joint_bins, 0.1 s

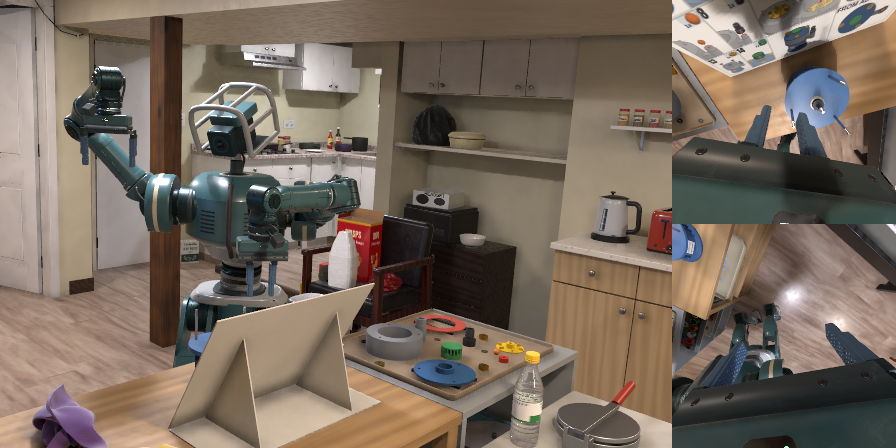R joints -1 134 42 97 -36 112 -144, 297 -293 467, 0 0 -100, 0 -100 0, 110. L joints 109 20 -104 61 -71 92 54, 578 139 223, 0 -1 -100, 26 -97 0, 36. Torso joints 406. Base. Camera 2046 290 652, -98 1 -18, 0 100 5

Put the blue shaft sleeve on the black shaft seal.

128 128 128 128 128 128 128 255 128 127 128 127 128 128 128 83 128 126 135 130
